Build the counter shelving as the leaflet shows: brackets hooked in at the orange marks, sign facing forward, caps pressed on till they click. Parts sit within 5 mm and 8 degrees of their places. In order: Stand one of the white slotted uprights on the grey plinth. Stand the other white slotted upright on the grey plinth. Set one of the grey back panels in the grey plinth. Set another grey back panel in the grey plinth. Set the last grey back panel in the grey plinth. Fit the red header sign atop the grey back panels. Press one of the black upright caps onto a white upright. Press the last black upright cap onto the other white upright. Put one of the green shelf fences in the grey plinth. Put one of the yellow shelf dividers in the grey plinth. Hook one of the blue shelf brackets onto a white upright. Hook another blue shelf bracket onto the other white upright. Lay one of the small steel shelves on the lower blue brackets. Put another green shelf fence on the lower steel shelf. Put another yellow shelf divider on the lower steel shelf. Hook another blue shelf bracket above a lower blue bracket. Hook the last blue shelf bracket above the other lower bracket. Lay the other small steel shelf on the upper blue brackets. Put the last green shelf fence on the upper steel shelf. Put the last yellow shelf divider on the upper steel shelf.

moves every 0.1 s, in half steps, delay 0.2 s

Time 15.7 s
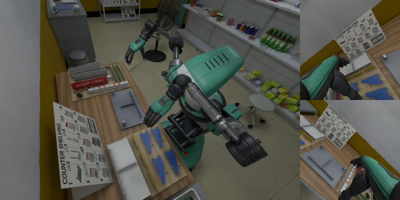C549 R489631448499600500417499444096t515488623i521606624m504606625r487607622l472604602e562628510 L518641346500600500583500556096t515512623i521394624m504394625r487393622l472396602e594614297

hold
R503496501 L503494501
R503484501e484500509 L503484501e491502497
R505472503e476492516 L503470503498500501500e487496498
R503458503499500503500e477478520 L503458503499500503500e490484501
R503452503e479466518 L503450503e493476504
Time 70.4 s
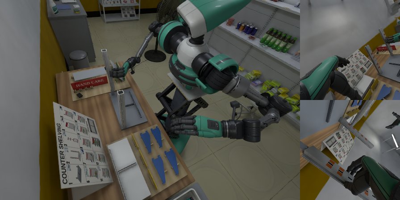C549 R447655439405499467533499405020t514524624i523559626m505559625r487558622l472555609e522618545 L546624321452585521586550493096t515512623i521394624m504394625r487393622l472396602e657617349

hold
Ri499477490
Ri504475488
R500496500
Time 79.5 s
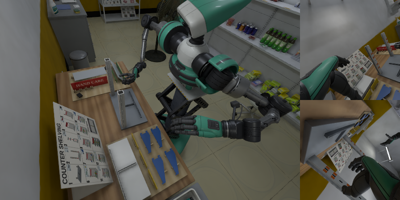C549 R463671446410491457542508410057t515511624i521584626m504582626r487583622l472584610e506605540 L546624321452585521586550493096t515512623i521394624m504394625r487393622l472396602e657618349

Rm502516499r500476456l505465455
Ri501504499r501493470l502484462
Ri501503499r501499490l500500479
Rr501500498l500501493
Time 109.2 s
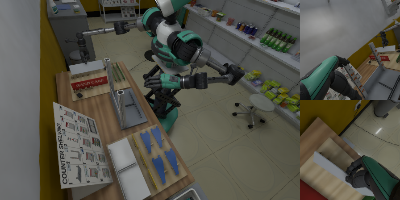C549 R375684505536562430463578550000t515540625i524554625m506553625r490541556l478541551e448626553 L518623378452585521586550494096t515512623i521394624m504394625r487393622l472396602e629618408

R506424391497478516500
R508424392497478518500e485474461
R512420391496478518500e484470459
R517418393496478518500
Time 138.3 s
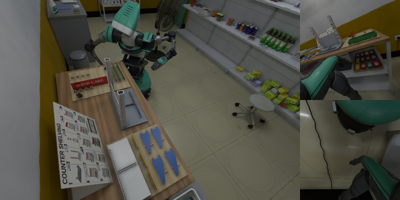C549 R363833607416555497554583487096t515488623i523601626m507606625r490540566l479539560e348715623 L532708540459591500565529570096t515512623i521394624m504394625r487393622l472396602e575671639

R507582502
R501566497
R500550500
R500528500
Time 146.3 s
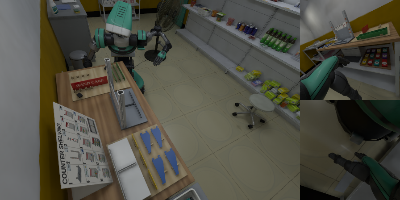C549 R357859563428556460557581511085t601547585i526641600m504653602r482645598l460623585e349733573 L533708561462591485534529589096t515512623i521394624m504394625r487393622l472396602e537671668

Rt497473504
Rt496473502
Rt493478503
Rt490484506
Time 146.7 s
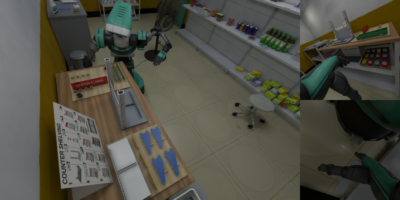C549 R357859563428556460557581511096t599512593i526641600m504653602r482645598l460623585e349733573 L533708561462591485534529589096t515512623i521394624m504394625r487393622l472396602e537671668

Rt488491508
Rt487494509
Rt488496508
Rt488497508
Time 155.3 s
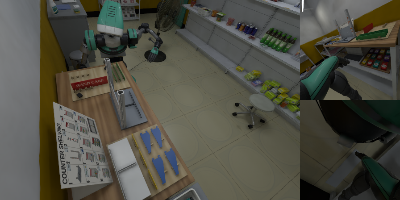C549 R351865542437559449557579521096t515488623i526643598m504653602r482645598l460623585e340737553 L516708574465591478517529594096t515512623i521394624m504394625r487393622l472396602e500671680

R523536494
R512532498
R504524499
R501520497499500498500
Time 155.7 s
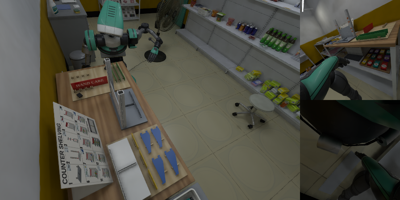C549 R357873541437560450559578520096t515488623i526643598m504653602r482645598l460623585e351742557 L516708574465591478517529594096t515512623i521394624m504394625r487393622l472396602e500671680

R501518497
R497512499
R493506498
R489502497501500502500
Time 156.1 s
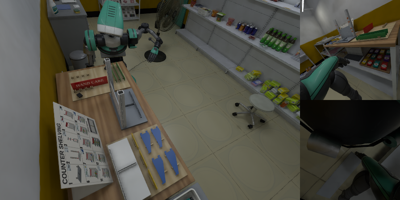C549 R357877541438560450559578520096t515488623i526643598m504653602r482645598l460623585e360745563 L516708574465591478517529594096t515512623i521394624m504394625r487393622l472396602e500671680

R486500496
R487498498499498503500
R485498501499496503500
R485498501
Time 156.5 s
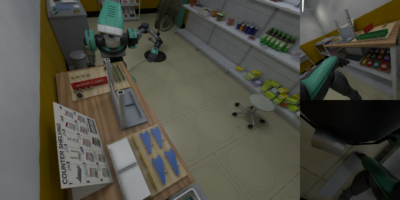C549 R354877541437560450559578521096t515488623i526643598m504654601r482645598l460623585e363746565 L516708574465591478517529594096t515512623i521394624m504394625r487393622l472396602e500671680

R483498499501498504500
R483498499501496504500
R486498503501496504500
R484498501499496503500
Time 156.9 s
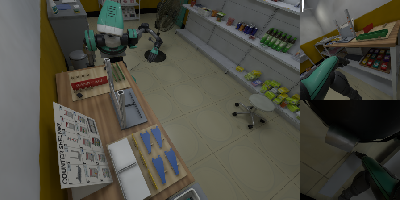C549 R351877541437559449557579522096t515488623i526643598m504654601r482645598l460623585e361746565 L516708574465591478517529594096t515512623i521394624m504394625r487393622l472396602e500671680

R485498501499496503500
R484498501499496504500
R485498501
R492498501501498502500
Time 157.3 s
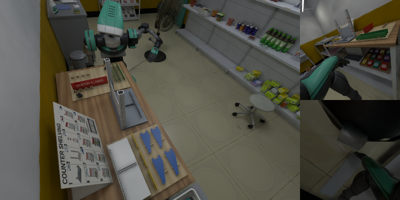C549 R348877541438558447555580523096t515488623i526643598m504654601r482645598l460623585e360745565 L516708574465591478517529594096t515512623i521394624m504394625r487393622l472396602e500671680

hold
hold
hold
R496498501501500502500
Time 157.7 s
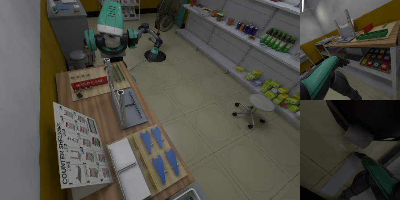C549 R347877541438557447554581524096t515488623i526643598m504654601r482645598l460623585e358745565 L516708574465591478517529594096t515512623i521394624m504394625r487393622l472396602e500671680

R490498501
R485498501501498502500
R487500500
R488500502499498503500
R488498502499498504500
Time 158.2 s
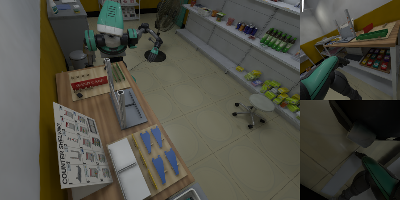C549 R345876541438557446553581525096t515488623i526643598m504654601r482645598l460623585e357745565 L516708574465591478517529594096t515512623i521394624m504394625r487393622l472396602e500671680

R485498501
R483498499501498504500
R484498501499498504500
R483498499
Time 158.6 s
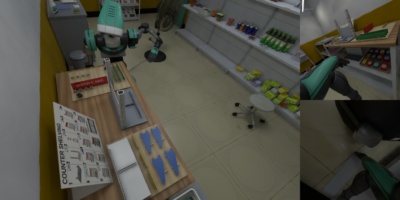C549 R343876541438556446551582526096t515488623i526643598m503655599r482645598l460623585e357745565 L516708574465591478517529594096t515512623i521394624m504394625r487393622l472396602e500671680

R489498499
hold
hold
hold
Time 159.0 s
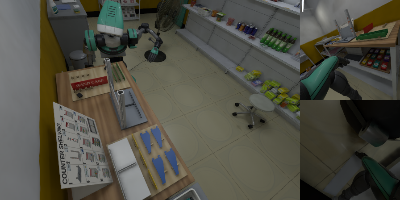C549 R341876542438557445551582527096t515488623i526643598m501657597r482645598l460623585e356745565 L516708574465591478517529594096t515512623i521394624m504394625r487393622l472396602e500671680

R496494499
R496490499499498504500
R497488499
R501486502
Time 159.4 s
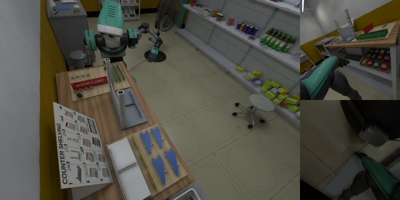C549 R341876542438557445551582527096t515488623i526643598m502657597r482645598l460623585e355745565 L516708574465591478517529594096t515512623i521394624m504394625r487393622l472396602e500671680

R501484502
R498484501e480488477
R500486500e483490480
R499484498e482490483
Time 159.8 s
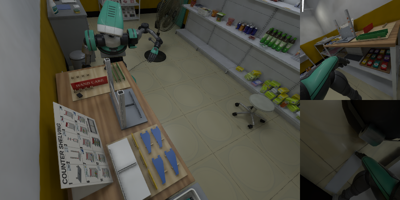C549 R341873542438555445550583527096t515488623i526643598m504653602r482645598l460623585e349743561 L516708574465591478517529594096t515512623i521394624m504394625r487393622l472396602e500671680

R499484503e478490486
R498484501498500501500e480490485
R498490501
hold
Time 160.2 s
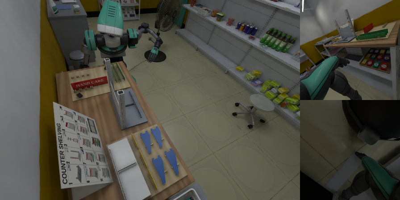C549 R341870542438555445550583527096t515488623i526643598m504653602r482645598l460623585e345740557 L516708574465591478517529594096t515512623i521394624m504394625r487393622l472396602e500671680

hold
hold
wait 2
R500502500
hold
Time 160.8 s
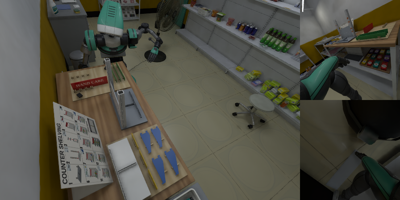C549 R341869542438555444549583526096t515488623i526643598m504653602r482645598l460623585e344740556 L516708574465591478517529594096t515512623i521394624m504394625r487393622l472396602e500671680

hold
hold
R506508511501508497500t501500500
R511516520501516496500
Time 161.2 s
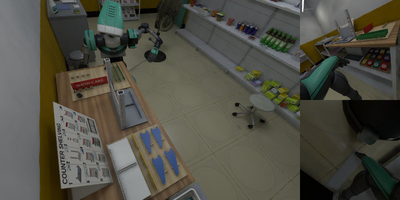C549 R341869542438555444549583526096t515488623i526643598m504653602r482645598l460623585e344740556 L516708574465591478517529594096t515512623i521394624m504394625r487393622l472396602e500671680

R516522524503520495500
R515522518501518496500t501499500
R511524513
R504520505501504497500t499500500
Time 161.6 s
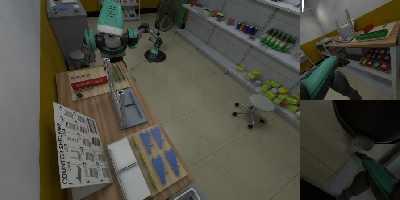C549 R343873545434557452554581522096t516488623i526643598m504653602r482645598l460623585e347742559 L516708574465591478517529594096t515512623i521394624m504394625r487393622l472396602e500671680

R502514499
R501508497500500500500
R502506499
R500506500
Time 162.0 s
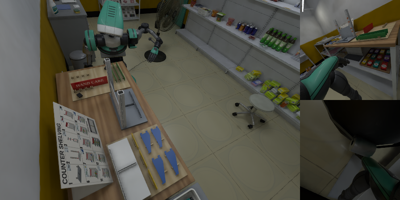C549 R343877547433558454556580520096t516488623i526643598m504653602r482645598l460623585e355745564 L516708574465591478517529594096t515512623i521394624m504394625r487393622l472396602e500671680

hold
hold
hold
hold
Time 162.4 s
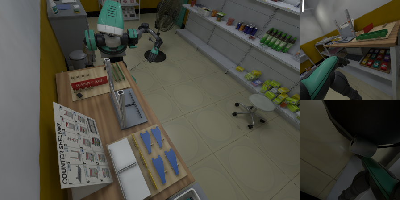C549 R344878547435561455558578522096t516488623i526643598m504650605r482645598l460623585e357745566 L516708574465591478517529594096t515512623i521394624m504394625r487393622l472396602e500671680

R497498497495498510500
R496498493m500502498
R495498491494496513500
R495498491494496513500
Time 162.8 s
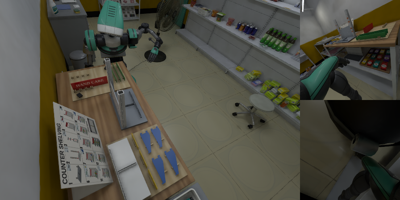C549 R343878547436562455559577523096t516488623i526643598m504651604r482645598l460623585e356745565 L516708574465591478517529594096t515512623i521394624m504394625r487393622l472396602e500671680

R493496492492494515500
R492496490
hold
R497494497491500516500
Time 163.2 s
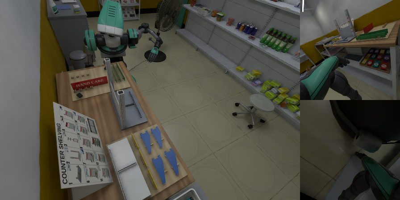C549 R343878545438563453559577525096t516488623i526643598m504653602r482645598l460623585e357745566 L516708574465591478517529594096t515512623i521394624m504394625r487393622l472396602e500671680

hold
hold
R497494497
Rm500499501
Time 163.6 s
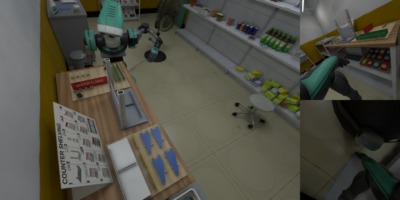C549 R343878545439563452559577526096t516488623i526643598m505654601r482645598l460623585e355745565 L516708574465591478517529594096t515512623i521394624m504394625r487393622l472396602e500671680

hold
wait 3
Rm500499502
hold
hold
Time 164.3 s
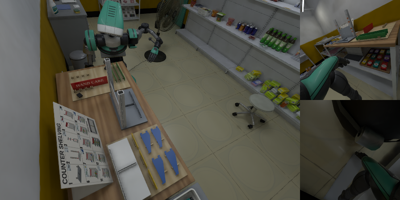C549 R342878545438562452558577525096t516488623i526643598m505655599r482645598l460623585e356745565 L516708574465591478517529594096t515512623i521394624m504394625r487393622l472396602e500671680

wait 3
Rm500499501
hold
hold
R503498501
R503498503494500513500
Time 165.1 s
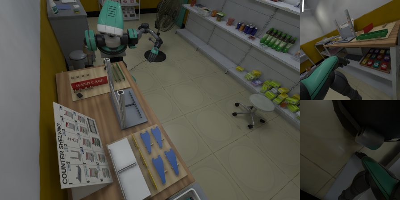C549 R342878544438562452558577525096t516488623i526643598m505656599r482645598l460623585e356745565 L516708574465591478517529594096t515512623i521394624m504394625r487393622l472396602e500671680

R506498506496500512500m499499501
R504496505494500513500
R505496503
R505498503493502511500
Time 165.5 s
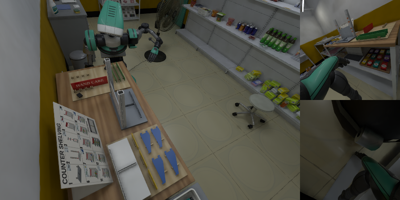C549 R343878545439564453559576527096t516488623i526643598m504653602r482645598l460623585e356745565 L516708574465591478517529594096t515512623i521394624m504394625r487393622l472396602e500671680

R506498504
R504500507496500508500m499502499
R506500504
R506502504497500505500m500503497
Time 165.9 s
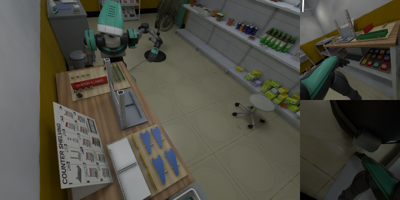C549 R344878545438563452558577525096t516488623i526643598m505652603r482645598l460623585e356745565 L516708574465591478517529594096t515512623i521394624m504394625r487393622l472396602e500671680

R508502506
R508502506497500505500
R508502506497500505500m500503497
R508504506499500504500
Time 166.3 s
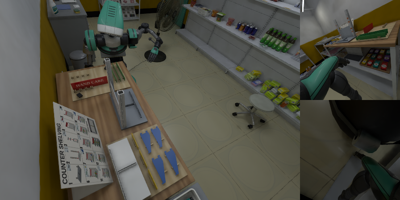C549 R344878545439564453559576526096t516488623i526643598m506649607r482645598l460623585e356745565 L516708574465591478517529594096t515512623i521394624m504394625r487393622l472396602e500671680

R509504508499500504500
R507504508497500505500
R507504508497500505500
R508504506497500505500m500505495
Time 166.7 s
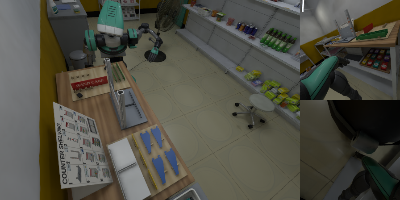C549 R345879546441566453561574528096t516488623i526643598m506645611r482645598l460623585e356745565 L516708574465591478517529594096t515512623i521394624m504394625r487393622l472396602e500671680

Rm500506494
R506502504496500508500
hold
R501500504
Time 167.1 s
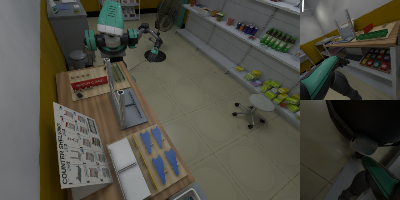C549 R346879546442567454562573528096t516488623i526643598m507641614r482645598l460623585e357745566 L516708574465591478517529594096t515512623i521394624m504394625r487393622l472396602e500671680

Rm499506495
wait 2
R499496503493500511500
R497492503492502513500
R494488502492502515500m500503497
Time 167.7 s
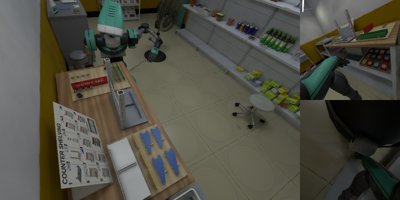C549 R347879547442567454562573528096t516488623i526643598m506640614r482645598l460623585e357745566 L516708574465591478517529594096t515512623i521394624m504394625r487393622l472396602e500671680

R496486501494500513500
R496486501495500510500
R496488501494500508500
R498492501
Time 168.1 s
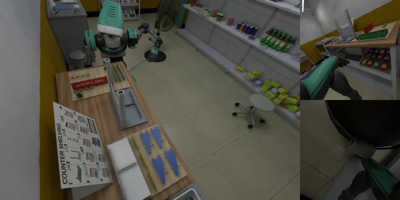C549 R346877547438562452558578525096t516488623i526643598m506643611r482645598l460623585e354745564 L516708574465591478517529594096t515512623i521394624m504394625r487393622l472396602e500671680

R498496501499500503500
hold
hold
Rm499505496
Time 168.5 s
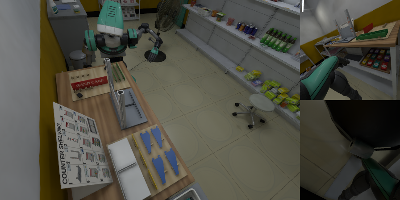C549 R345876547436558451555580523096t516488623i526643598m506643611r482645598l460623585e353744563 L516707574465591478517529594096t515512623i521394624m504394625r487393622l472396602e500671680

hold
Rm499505496
Rm499504496
hold
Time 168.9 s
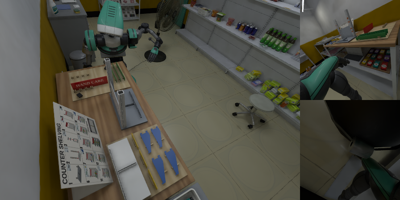C549 R345876547435558451555580523096t516488623i526643598m505648607r482645598l460623585e353744563 L516708574465591478517529594096t515512623i521394624m504394625r487393622l472396602e500671680

Rm500503497
hold
hold
Rm500501499
hold
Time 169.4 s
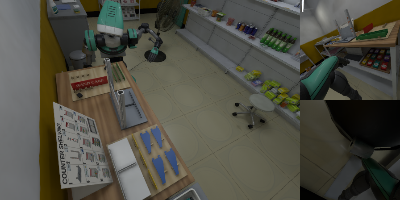C549 R345876547435558451555580523096t516488623i526643598m504653602r482645598l460623585e353744563 L516708574465591478517529594096t515512623i521394624m504394625r487393622l472396602e500671680

hold
R495502497
R491504492499500503500
R489504491
R492502494
R492500496
R495502497
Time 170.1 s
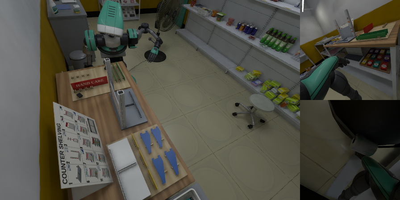C549 R344876546435557450554581523096t516488623i526643598m504653602r482645598l460623585e355745565 L516708574465591478517529594096t515512623i521394624m504394625r487393622l472396602e500671680

R497502497
hold
R499502498
hold
